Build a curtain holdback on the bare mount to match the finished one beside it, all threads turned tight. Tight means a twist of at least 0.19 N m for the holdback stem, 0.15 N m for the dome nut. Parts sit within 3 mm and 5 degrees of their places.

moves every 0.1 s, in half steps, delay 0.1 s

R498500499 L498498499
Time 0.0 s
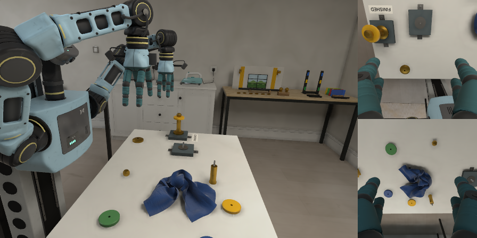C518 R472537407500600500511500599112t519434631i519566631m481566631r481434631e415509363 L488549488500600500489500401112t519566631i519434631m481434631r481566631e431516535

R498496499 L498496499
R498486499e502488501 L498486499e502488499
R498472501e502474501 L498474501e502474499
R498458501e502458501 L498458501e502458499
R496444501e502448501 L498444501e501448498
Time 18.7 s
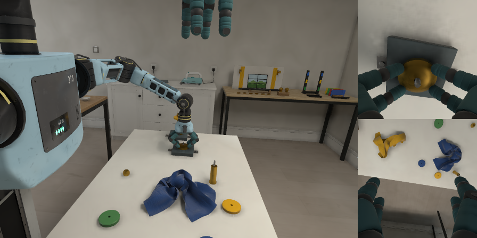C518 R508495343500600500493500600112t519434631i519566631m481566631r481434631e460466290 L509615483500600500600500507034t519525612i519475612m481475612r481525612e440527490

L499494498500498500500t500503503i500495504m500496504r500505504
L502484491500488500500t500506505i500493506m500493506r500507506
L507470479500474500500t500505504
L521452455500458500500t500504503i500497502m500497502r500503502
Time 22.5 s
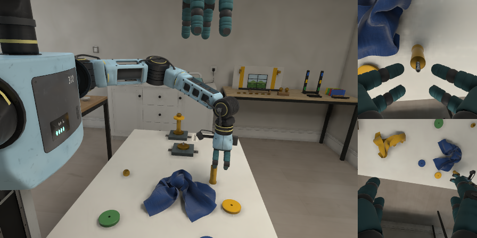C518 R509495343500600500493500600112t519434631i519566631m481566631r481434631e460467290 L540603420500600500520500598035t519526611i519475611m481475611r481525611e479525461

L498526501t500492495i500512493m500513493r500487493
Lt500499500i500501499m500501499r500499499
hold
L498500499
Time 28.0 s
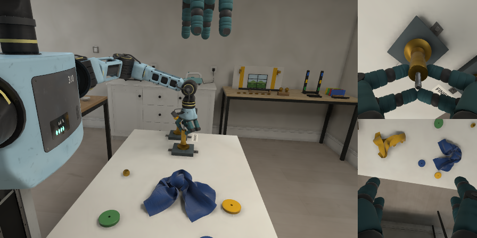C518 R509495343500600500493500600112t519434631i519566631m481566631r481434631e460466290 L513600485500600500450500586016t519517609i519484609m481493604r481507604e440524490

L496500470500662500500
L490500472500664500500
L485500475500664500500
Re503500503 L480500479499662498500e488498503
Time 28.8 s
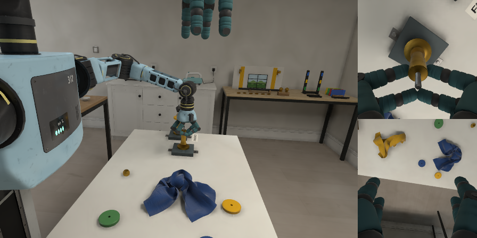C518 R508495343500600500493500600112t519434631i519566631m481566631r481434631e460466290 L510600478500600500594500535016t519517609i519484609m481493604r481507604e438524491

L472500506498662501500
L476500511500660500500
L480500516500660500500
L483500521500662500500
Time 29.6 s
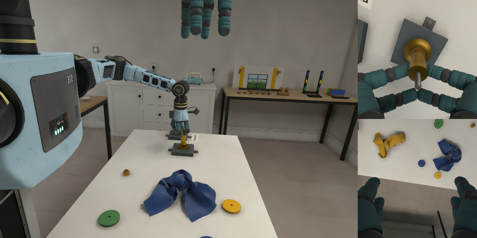C518 R508495343500600500493500600112t519434631i519566631m481566631r481434631e461466290 L504600482500600500519500402016t519517609i519484609m481493604r481507604e430526492

L510500522500662500500e513494501
L515500519500662500500e516496498
L521500515500660500500e522496496
Re501502502 L521500509500648500500e526494495
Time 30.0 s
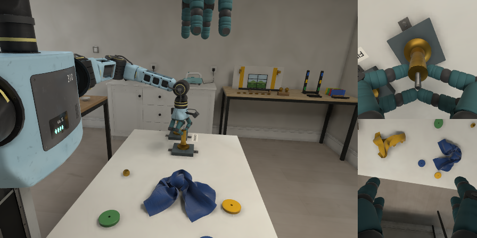C518 R508495343500600500493500600112t519434631i519566631m481566631r481434631e461466290 L505600486500600500437500423016t519517609i519484609m481493604r481507604e431525492

L520500505502630499500
L515500500502590499500
hold
hold
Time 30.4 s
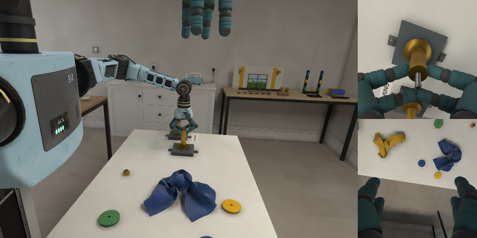C518 R508495343500600500493500600112t519434631i519566631m481566631r481434631e460466289 L508600488500600499401500484016t519517609i519484609m481493604r481507604e434525492

hold
hold
hold
L497500497500492500500t500495497i500510493
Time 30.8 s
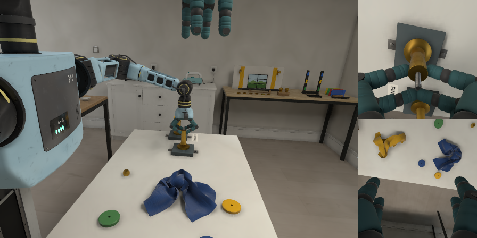C518 R508495343500600500493500600112t519434631i519566631m481566631r481434631e460466290 L509600488500600499400500493016t519517609i519484609m481493604r481507604e435525492

L495500495500482500500t500498499i500503498m500501500r500499500
L493500496502470499500t500501500i500499500m500499500r500501500
L492500494502456499500t500503500i500497500m500497500r500503500
L487500491502422499500t500505500i500495500m500495500r500505500
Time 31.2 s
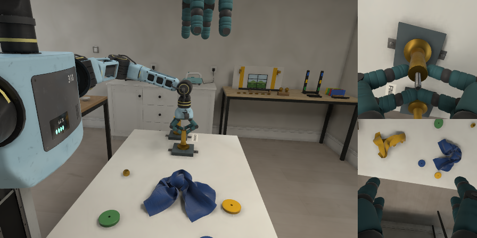C518 R508495343500600500493500600112t519434631i519566631m481566631r481434631e460466290 L508600488500600499401500489018t519517609i519483609m481493605r481507605e434525492

L482500488500386500500t500506500i500494500m500489502r500511502
L479498485500360500500t500502500i500497500m500489503r500511503
L480498481500346500500t500499500m500491503r500509503
L484496480500342500500i500501500
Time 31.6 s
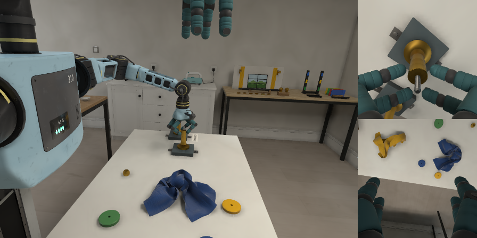C518 R509495343500600500493500600112t519434631i519566631m481566631r481434631e460466290 L507601487500600500415500448029t519523609i519478609m481486606r481514606e432525492

L489498474500340500500m500497502r500503502
L493498473500340500500
L498498471500338500500
Re502502501 L503498474500338500500e514492498
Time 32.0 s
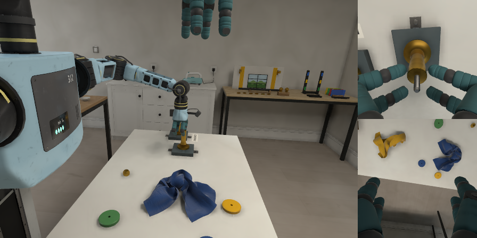C518 R508495343500600500493500600112t519434631i519566631m481566631r481434631e460466290 L504600483500600500482500402027t519522609i519478609m481479609r481521609e431526492

L510498476500338500500
L515496479500340500500
L518498483500340500500
L521498486500340500500
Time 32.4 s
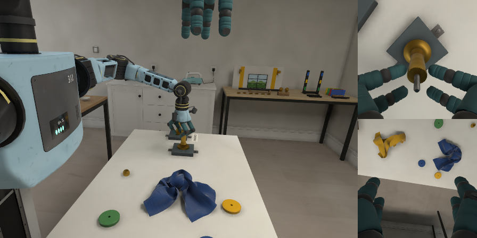C518 R508495343500600500493500600112t519434631i519566631m481566631r481434631e461466290 L506600479500600500572500431027t519521609i519479609m481479609r481521609e433525492

L523498492500340500500
Re502502501 L524498497502338499500e527492493
L524498504502338499500e527492493
L521498509502338499500e523492494
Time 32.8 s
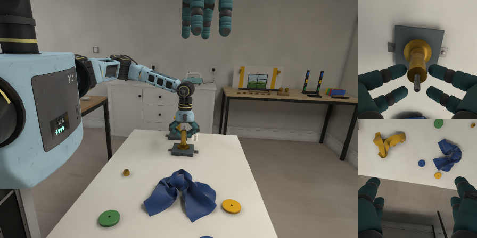C518 R508495343500600500493500600112t519434631i519566631m481566631r481434631e461466290 L509600478499600500600501510027t519521609i519479609m481479609r481521609e437525491

L518496514499340498500e519496495
L515496519499340498500e515496496
L510496520500340500500
L506498521500340500500
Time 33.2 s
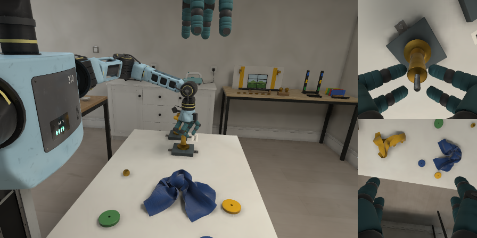C518 R508495343500600500493500600112t519434631i519566631m481566631r481434631e461467290 L513600480500600500557500582027t519521609i519479609m481479609r481521609e440524490

L500498523500340500500
L494498524502340499500
L487498522500340500500
L483498519500340500500
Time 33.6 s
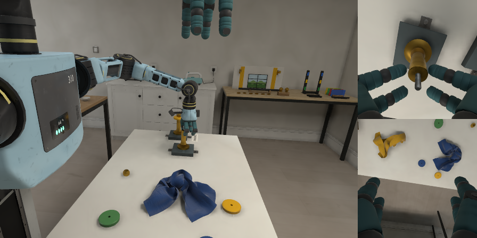C518 R508495343500600500493500600112t519434631i519566631m481566631r481434631e461466290 L514600483500600499485501599027t519521609i519479609m481479609r481521609e440524490

L481498515500346500500
L484498511500386500500
hold
L496498499
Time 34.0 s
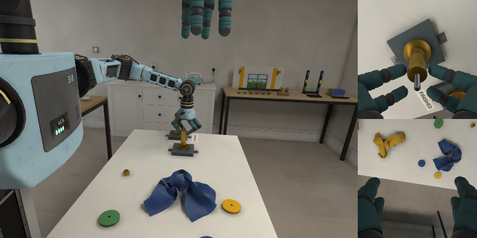C518 R508495343500600500493500600112t519434631i519566631m481566631r481434631e461466290 L511600487500600500412500548027t519521609i519479609m481479609r481521609e437525491

hold
hold
hold
Lt500495500i500505500m500505500r500495500
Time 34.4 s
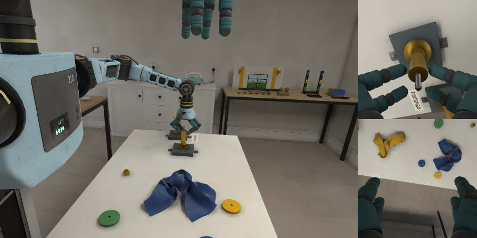C518 R508495343500600500493500600112t519434631i519566631m481566631r481434631e461466290 L511600487500600500407500537027t519521609i519479609m481479609r481521609e437525491

Re502502501 L498498499500504500500e506492498
L499498498500508500500t500495500i500505500m500505500r500495500
L501498498500512500500t500499500i500501500m500501500r500499500
L501498496500522500500t500494495i500510493m500508494r500492494
